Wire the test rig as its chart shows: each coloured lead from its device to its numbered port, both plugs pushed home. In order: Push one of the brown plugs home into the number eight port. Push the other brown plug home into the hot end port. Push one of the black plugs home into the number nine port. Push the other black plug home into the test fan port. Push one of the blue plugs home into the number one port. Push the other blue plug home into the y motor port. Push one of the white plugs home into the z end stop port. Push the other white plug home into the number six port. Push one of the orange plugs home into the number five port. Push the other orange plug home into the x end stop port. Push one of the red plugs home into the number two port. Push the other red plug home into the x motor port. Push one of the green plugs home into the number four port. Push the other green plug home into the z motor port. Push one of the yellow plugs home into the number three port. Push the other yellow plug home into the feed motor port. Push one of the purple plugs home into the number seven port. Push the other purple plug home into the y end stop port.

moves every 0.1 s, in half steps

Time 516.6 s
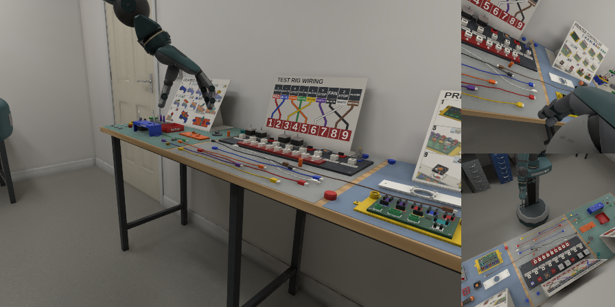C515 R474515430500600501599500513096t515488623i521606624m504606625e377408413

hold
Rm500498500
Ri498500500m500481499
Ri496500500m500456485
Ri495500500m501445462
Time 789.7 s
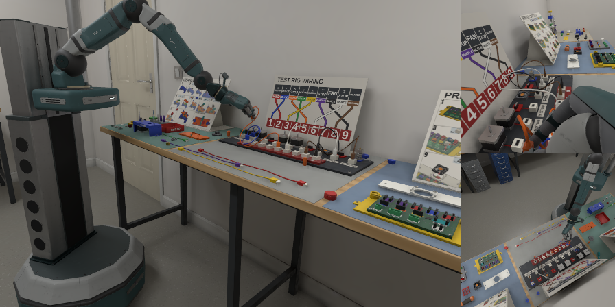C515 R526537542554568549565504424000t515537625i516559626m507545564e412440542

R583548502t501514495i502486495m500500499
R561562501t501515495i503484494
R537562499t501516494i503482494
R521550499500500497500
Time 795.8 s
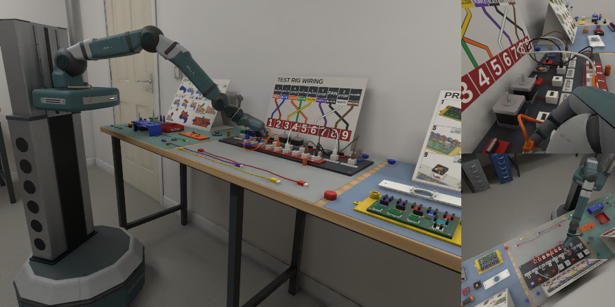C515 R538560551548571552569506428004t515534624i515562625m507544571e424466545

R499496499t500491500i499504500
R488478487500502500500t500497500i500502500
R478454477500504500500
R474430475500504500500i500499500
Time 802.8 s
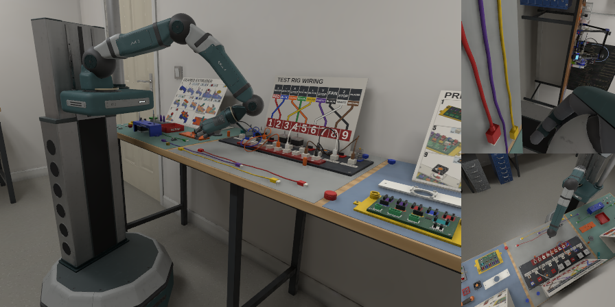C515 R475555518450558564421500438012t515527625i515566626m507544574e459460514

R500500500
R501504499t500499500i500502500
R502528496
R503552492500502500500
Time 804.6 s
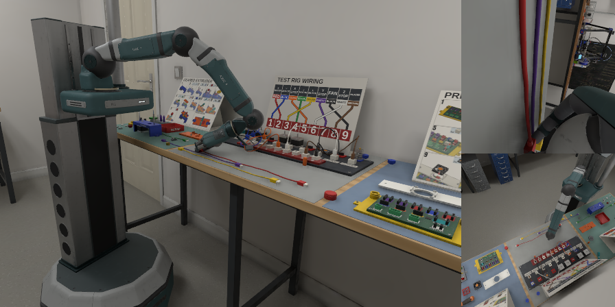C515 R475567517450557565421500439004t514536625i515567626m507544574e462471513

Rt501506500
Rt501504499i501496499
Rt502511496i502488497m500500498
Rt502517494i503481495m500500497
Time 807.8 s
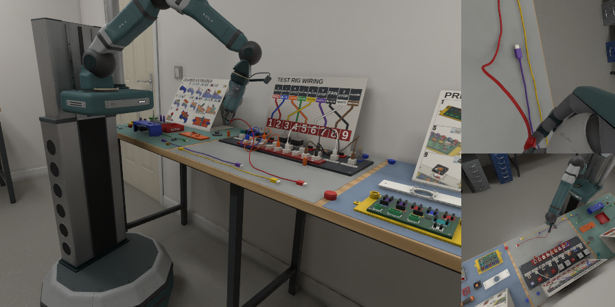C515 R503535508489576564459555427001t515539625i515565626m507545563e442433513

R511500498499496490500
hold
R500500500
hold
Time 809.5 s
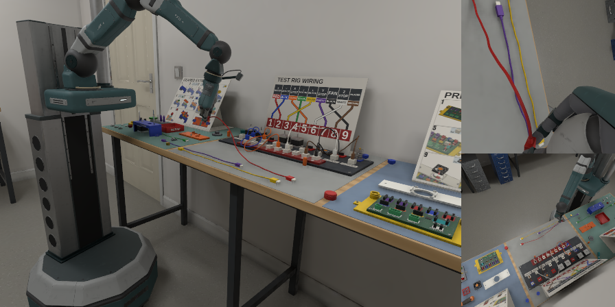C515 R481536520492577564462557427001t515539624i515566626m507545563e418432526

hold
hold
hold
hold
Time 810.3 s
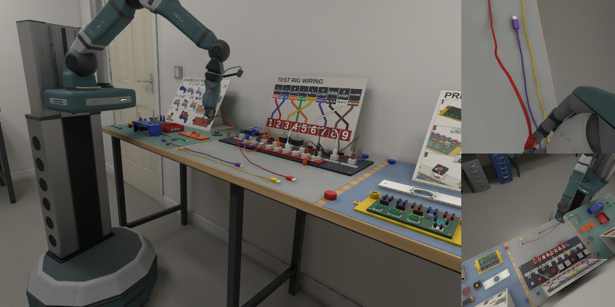C515 R485535521497578562475560424001t515539624i515566626m507545563e417431527

R538500509496482469500
R541500506494482467500t499509497i502488497
R541498506493482469500t499511496i502487496
R541498509493482469500t500513496i502485496
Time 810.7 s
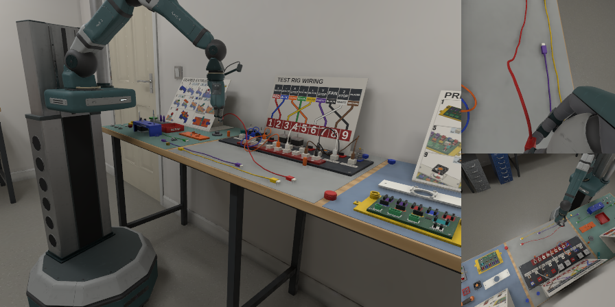C515 R494535523506580559499560420001t514539624i515565626m507545563e414428529

R539500510491482467500t501514495i503483495
R541500509491482467500t502516494i503482494
R541500509491482467500t502518493i503481493
R541500509490484468500
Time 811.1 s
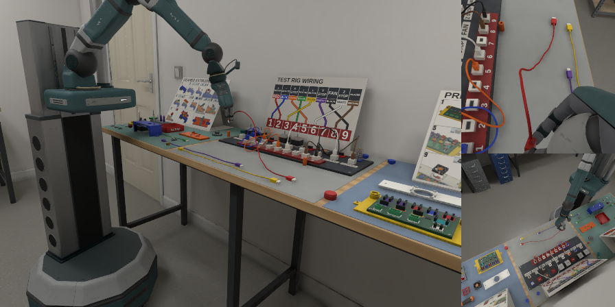C515 R503536525517581556522552418000t514540624i515565626m507545563e413427531

R541500509490484468500i503481494
R541500509490484468500
R541500509487484468500t502516494i503483495
R541500509487484468500t502517494i503481494
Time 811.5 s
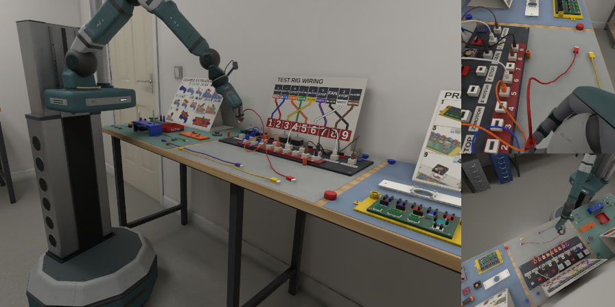C515 R512536527528580553542539418000t514540624i515565626m507545563e414427532

R539504507487484468500
R541508509487486468500t503518493
R541518509487486468500
R539528510484486468500
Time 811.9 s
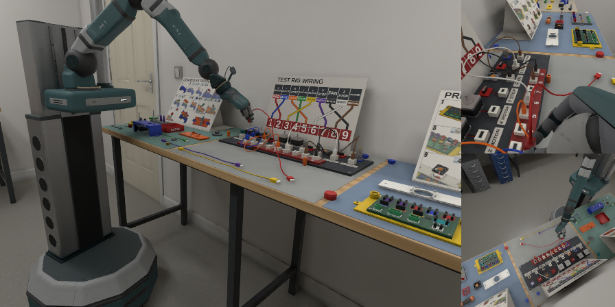C515 R521538528540577549557520421000t514540624i515565626m507545563e417431532

R538542509486488470500
R534552507487490474500
R527554505489492480500
R518546505491494484500
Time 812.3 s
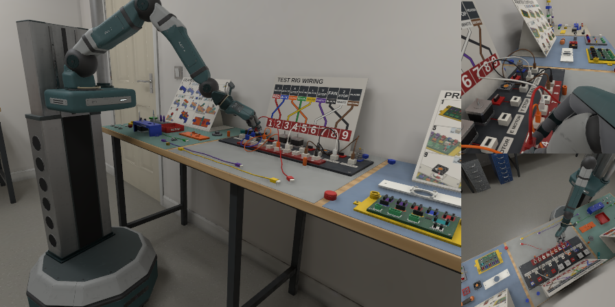C515 R527548530549574546565503424000t514540624i515565626m507545563e425440533

R510526502496498490500t502515495i503483495
Rt501510497i502489497
Rt501508497i502490497
R499500499t501509497
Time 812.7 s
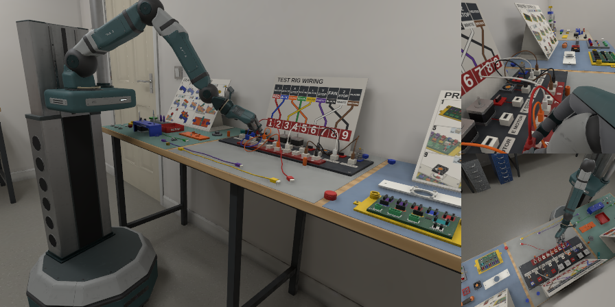C515 R528550530552573545566500425001t514539625i515565626m507545563e427444532

hold
Ri501491498
R499500499
hold
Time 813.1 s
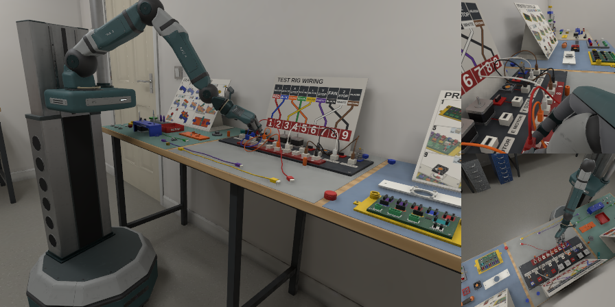C515 R528550530552573545566500424001t514539625i515565626m507545563e427444532

hold
hold
R492498518500496503500
R486498535501494507500
R486506538500494508500
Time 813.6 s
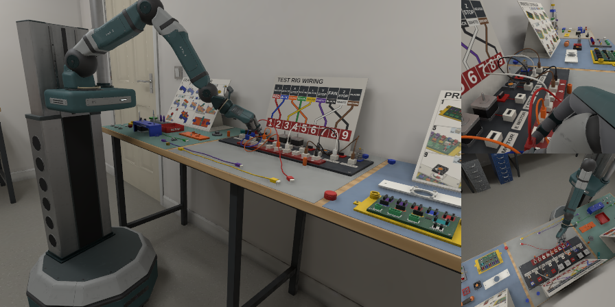C515 R526550533549574546567502426001t514539625i515565626m507545563e427442534

R492518527500494506500
R497530511500498503500
R499532501
R499520499
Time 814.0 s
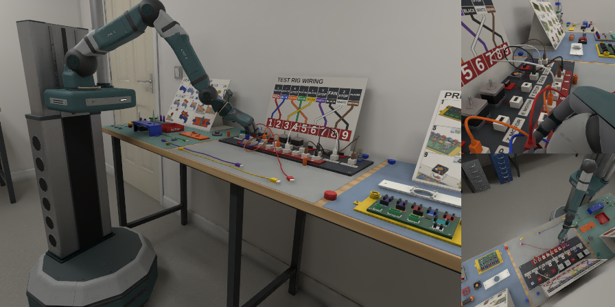C515 R525555536546575547568504427001t514539625i515565626m507545563e428445535

R501506499
R501500499
hold
hold
R499502499501500501500
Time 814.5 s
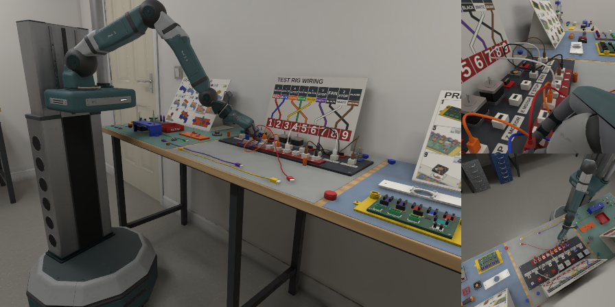C515 R525556536546575547568504427001t514539625i515565626m507545563e429445535

R497502500503502503500
R500506500
R500508500
R500510500
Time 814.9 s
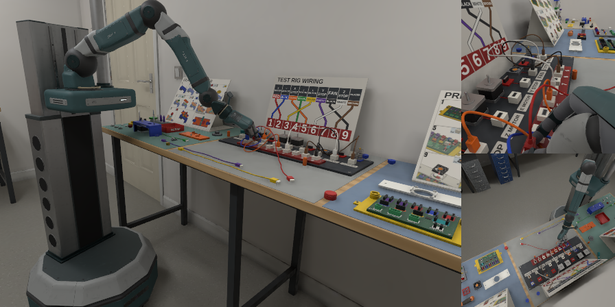C515 R525557536546575548568505427001t515539625i515565626m507545563e429446535

R497510500t501510497i501489497
Rt501512496i501487496
R499508501t501513496i502486496
Rt502515495i503484496
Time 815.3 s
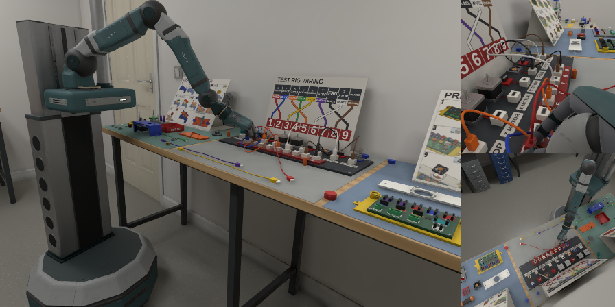C515 R525558536546575547568505426001t515539625i515565626m507545563e429446535

Rt502517494i503483495
Rt502518493i503481494
Rt501518493
R500506503t502523490i504476491
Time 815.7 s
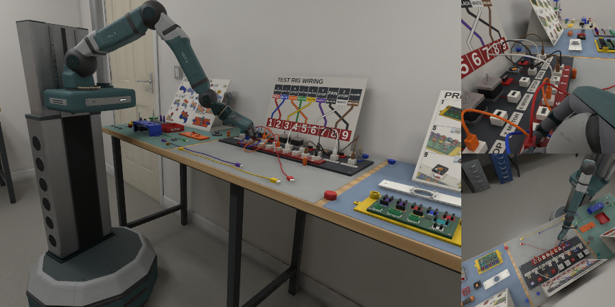C515 R525558536546575547568505426000t516540624i516565626m507545563e429446535

R503510506t504533483i506466484m500500501
R504512507t504534482i505465483
R503514506
R500516506
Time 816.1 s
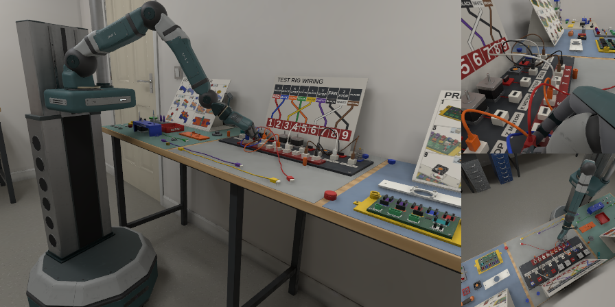C515 R525558536546575548568505427000t516541624i515565626m507545563e430447535

R496518501
R494518500
R494520500
R497520503
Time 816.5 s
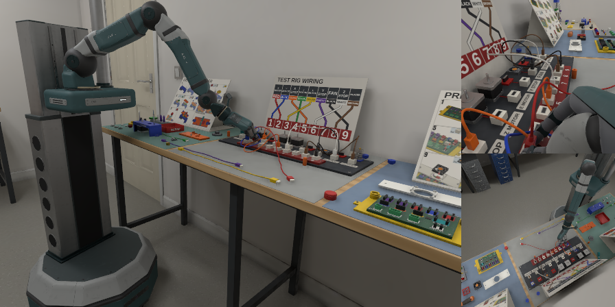C515 R525558536547575547568504427000t516541624i515565626m507545563e430447535

R500522506
R502522509
R502524509
R500524506
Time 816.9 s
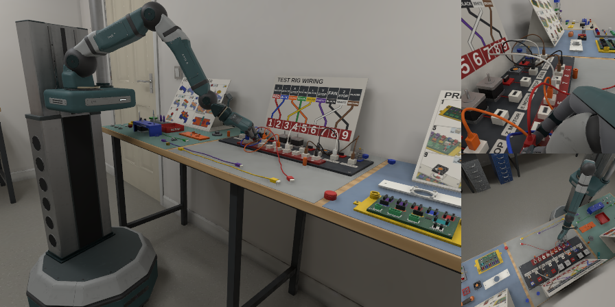C515 R525559536547574548568504427000t517541624i515565626m507545563e430448535

R494526503
R493526501
R493526501
R496528504
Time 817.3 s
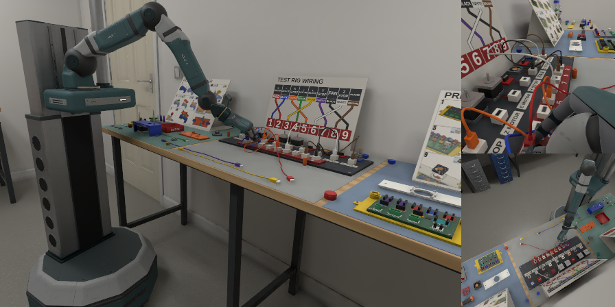C515 R525559536547574547568504427000t517541624i516565626m507545563e430448535

hold
R498528504
hold
R498526504
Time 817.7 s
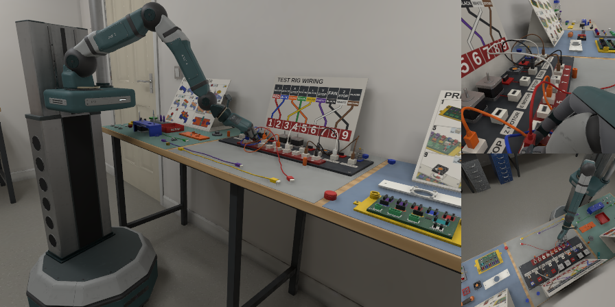C515 R525559536547574547568504427000t518541624i516565626m507545563e430448535

R500518506
R501512504
R501512504
hold
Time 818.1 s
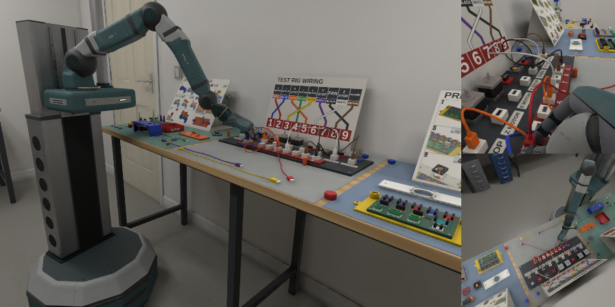C515 R525559536546575548568505427000t517541624i515565626m507545563e430448535

hold
R504510499t502531483i506466484
R507508496t500519491i504476491m499500502
R507508496t499498498i501492497m499499506
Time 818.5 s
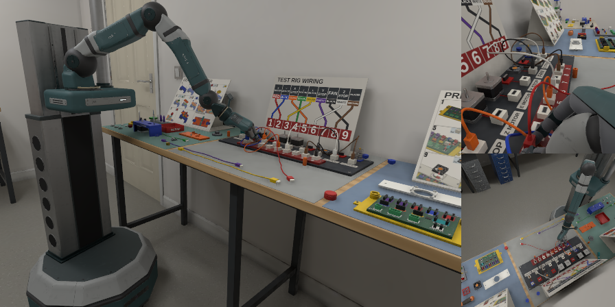C515 R526559536546575547568505427000t517539624i515564625m506545564e430448535

Rt498488500i499502500
R503508497t498487500i500504500
R501502499t498488501i499505501m500500502
R497484497t499495500i500504500m500500502
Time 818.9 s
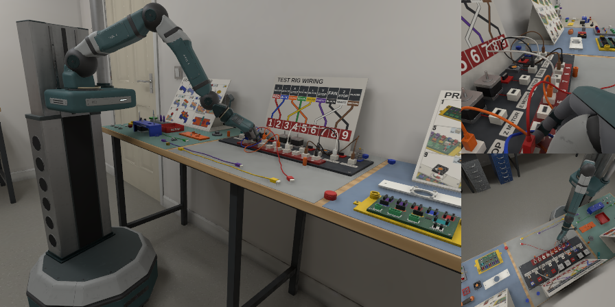C515 R526559536546575547568505426014t515526624i515567625m506544570e431448534

R493470495t500497500m500500502
R490464493500502500500t500499500m500500502
R489464488t501501500i500499500m500500502
R485468484500504500500m500500502
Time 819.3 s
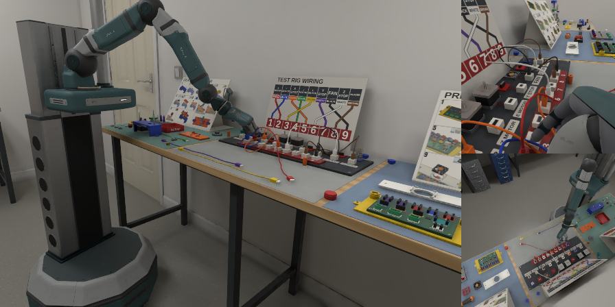C515 R524552534546575547567505426016t515525624i515568625m506544572e427443534

R485474484m500500502
R490484490t500501500m500500502
hold
hold
hold
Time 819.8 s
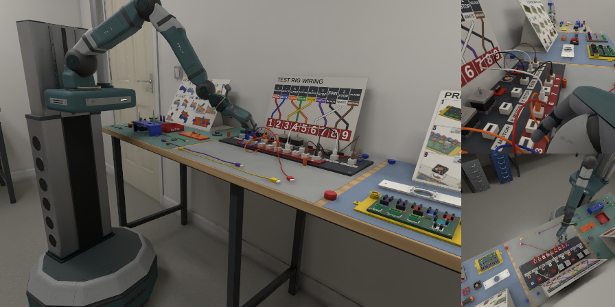C515 R523550532547575546566505425014t515527624i515567625m506543574e425440533

R508508506
R516516515500498500500
R522522518500496500500
R518522516
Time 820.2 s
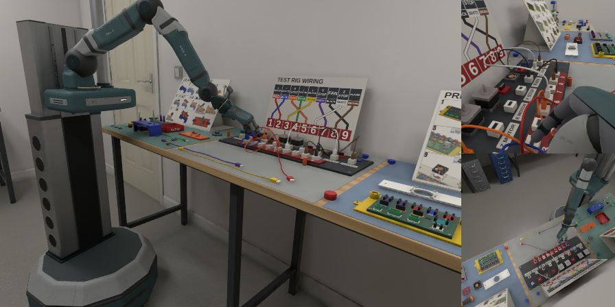C515 R525552534546575547567505426014t515527624i515567625m506543574e427443534

R511512509
hold
hold
hold
Rt500504500i500496500
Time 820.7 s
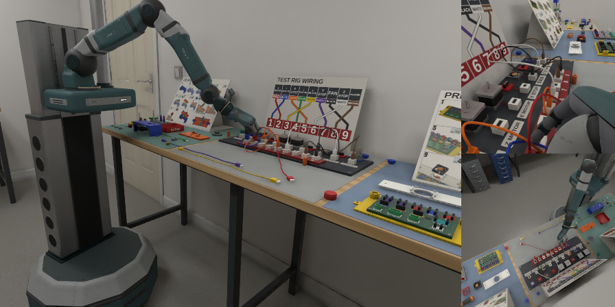C515 R527554535546575547567505426014t515527624i515567625m506543574e428445535

hold
Rt500504500i500496500
Rt500503500i500496500
Rt500503500i500496500
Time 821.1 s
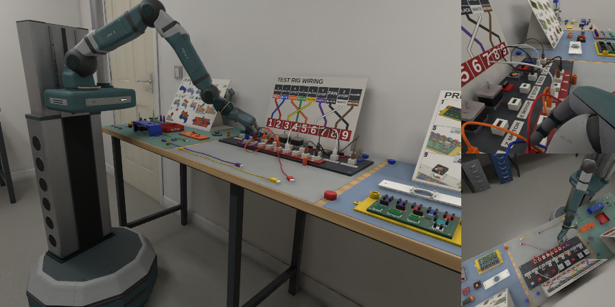C515 R527554535546575547567505426007t516531624i516563625m506544574e428445535

Rt499503500i500496500
Rt499503500i500496500
Rt500504500i501496500
Rt500504500i500495500
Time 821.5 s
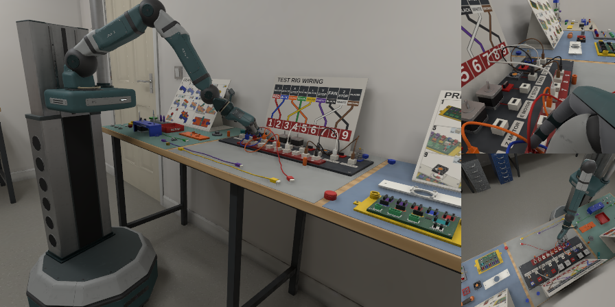C515 R527554535546575547567505426001t515535624i516558625m506544574e428445535

Rt500504500i500495500
Rt500504500i500495500
Rt500504500i501495499
Rt500504500i501494499
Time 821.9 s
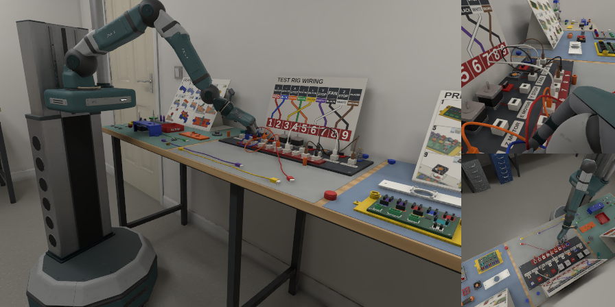C515 R527554535546575547567505426000t515538625i516554626m506544574e428445535

Rt500505500
Rt500506500i501494499
R500502500t500505499i501496499
Rt500508497i501491497m500500499
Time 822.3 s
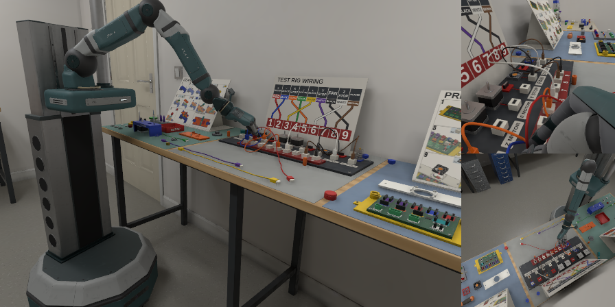C515 R527553535546575547567505426000t515540626i517555627m506544574e428444535

R500504500t501511495i502486495m500500497
R497512503t501513495i502485495
R493520504m500500497
R493528504m500500497
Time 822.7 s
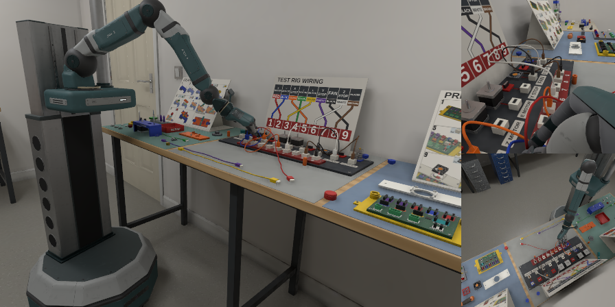C515 R526554536546575547567505426000t516539625i516552626m506544571e429445535

R491538502m500500497
R490546501m500500497
R490548501m500500497
R487548504m500500497
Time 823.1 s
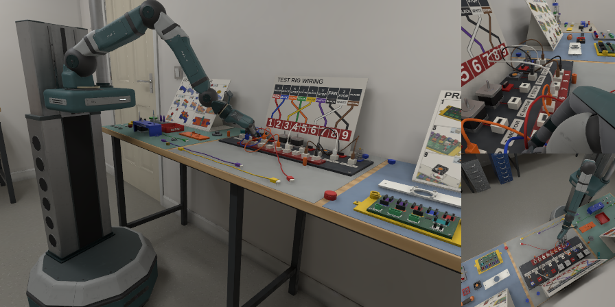C515 R526555536548574547567503426000t516539625i517552626m506544567e430446534

R490544504m500500497
R494534503500498508500m500500497
R497522503m500501498
R500510503
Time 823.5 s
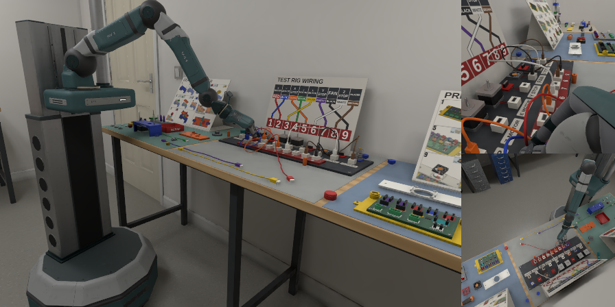C515 R526556536548574547567504426000t518541625i516552626m506544564e429446535

R503504503m500501499
R501502501
hold
R500504503
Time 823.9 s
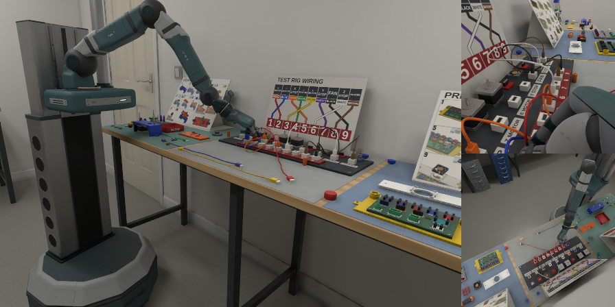C515 R526555536546575547568505426000t518541625i516552626m506545563e429445535

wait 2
R500502503t498506498i501493498m500499503
R500500503t498496500i500504500m500498507
Rt498490500i499510500m500499507
R499498499t497490500i498514500m500500506
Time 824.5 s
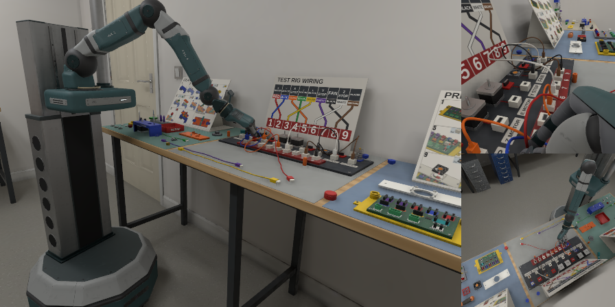C515 R526555536546575547568505427000t516538625i516555626m506543569e429445535

R490482490500502500500i498513499m500500505
R482462481500504500500t499497500i499508498
R477444478500504500500i500500499m500500502
R478440479500504500500i500497500
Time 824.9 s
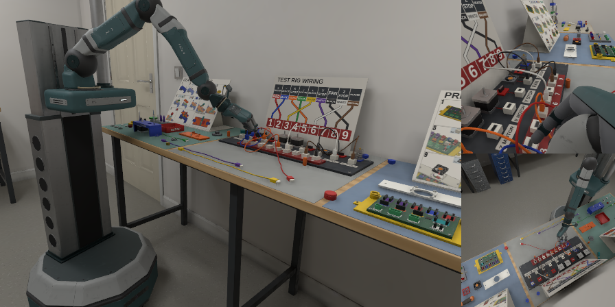C515 R523548533547575546566505425009t515531625i515566625m506543574e425439534

R482448484
R488460487500502500500
R493478493
R499492499
